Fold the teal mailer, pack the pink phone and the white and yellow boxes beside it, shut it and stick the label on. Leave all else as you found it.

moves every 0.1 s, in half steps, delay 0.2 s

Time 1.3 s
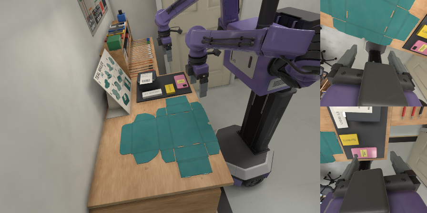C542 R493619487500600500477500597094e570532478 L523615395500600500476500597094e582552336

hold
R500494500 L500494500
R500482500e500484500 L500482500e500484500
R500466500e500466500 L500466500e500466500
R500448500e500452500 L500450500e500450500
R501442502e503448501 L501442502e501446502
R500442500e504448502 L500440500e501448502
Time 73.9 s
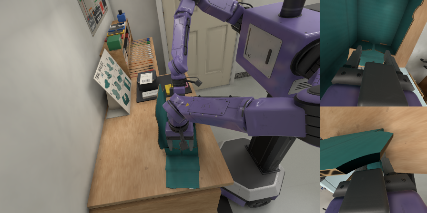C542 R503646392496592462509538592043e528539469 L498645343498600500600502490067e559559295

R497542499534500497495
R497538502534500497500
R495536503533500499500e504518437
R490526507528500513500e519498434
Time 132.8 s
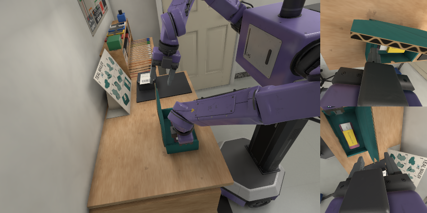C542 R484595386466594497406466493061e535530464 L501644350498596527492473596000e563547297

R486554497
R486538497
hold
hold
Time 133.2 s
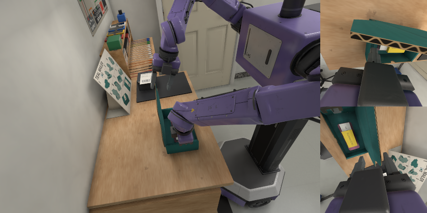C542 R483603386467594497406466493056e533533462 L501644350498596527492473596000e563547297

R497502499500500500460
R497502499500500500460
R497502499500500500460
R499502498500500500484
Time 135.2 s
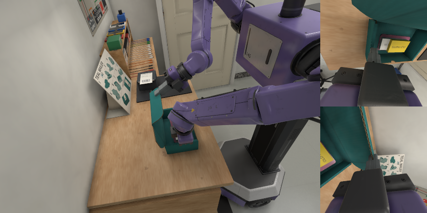C542 R477609385413548491452412496002e544525448 L501644350497596527492473596000e562547297

R479528502500506539500e457564469
R484522501500504524500e466550482
Re480528492
R497510502502504499500
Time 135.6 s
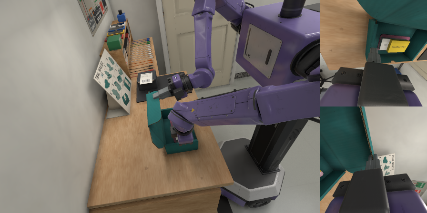C542 R474612385403523490477403498002e538534441 L501644350497596527492473596000e563547297

hold
hold
hold
R497502499500500500500
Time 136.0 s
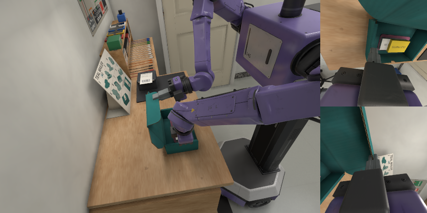C542 R475612385403522490478403498002e538534441 L501644350497596527492473596000e562547297

hold
hold
hold
R497502499
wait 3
R496502501500502500540
R496502501500502500540
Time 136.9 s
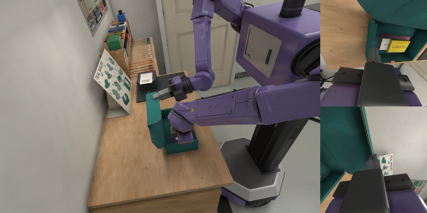C542 R475612385403522490478403498002e538534441 L501644350497596527492473596000e563547297

R496504501500502500540
R497504499500500500522
hold
hold
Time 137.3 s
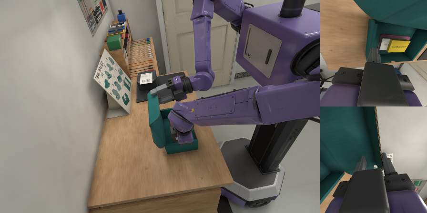C542 R475612385403522490478402498061e538534441 L501644350497596527492473596000e563547297

hold
R519502504503504486500
R553498510504504471500
R579490517504504459500 L501486494500504500500
R587484518503500454500e518450573 L501450487502512503510
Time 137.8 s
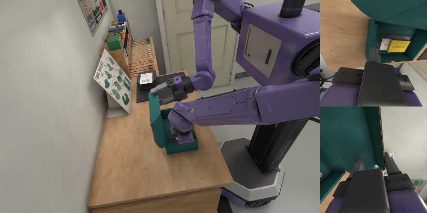C542 R480612386406532492468405497060e539532443 L501644350497596527493473596000e563547297

R576480523502500453500e509460585 L499426481503522508506
R556480530500498454500 L499426474503532512500
R533482538498498453500 L500444471503538515507
R515484543498498453500 L498458468504540517509
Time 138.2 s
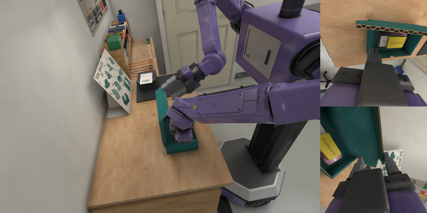C542 R493609391418557492443418496060e542524457 L501633346496596529508471595002e569545293

R502486547498498453500 L496462469506542516500
R496486548498498453497e487522605 L498464468505542514505
R495486549496498455500e486532601 L499464467503542515500
R494486548493496454500e487538591 L498464468504540517504
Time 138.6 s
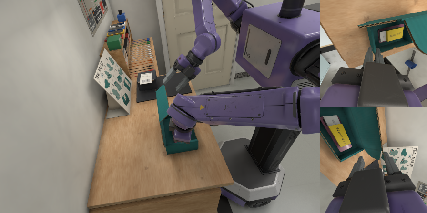C542 R494606399438578490422438497057e540524476 L501625340495594533535470589016e575548288

R487490545491496455500e487542581 L499464469504540517500
R481494539490494456500e485548571 L497464471506542516505
R470498535486494458500e481556561 L495466472503542515500
R464500529480494460497 L489468473505540514504
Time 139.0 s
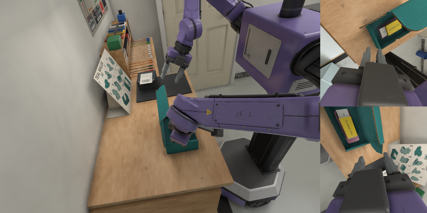C542 R492604406459590485409458497057e538532491 L501620335494593537557473578025e580551284

R459504525477494462500 L485470478503540515500
R455506523475492464500 L480472485506540516505
R453510520474492465500 L474474491504542517500
R451512516474492465497 L468478495504542517504
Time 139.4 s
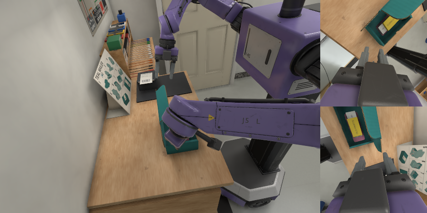C542 R484605411486594470401484496054e534542500 L498613331496591541579478557034e580553283

R456526506475492466500 L461480500504542517500
R463546491477494472500 L457482505506540516505
R478550486485496481500 L456484506506540516500e456510520
R491532490492498491500 L455486509504540517504
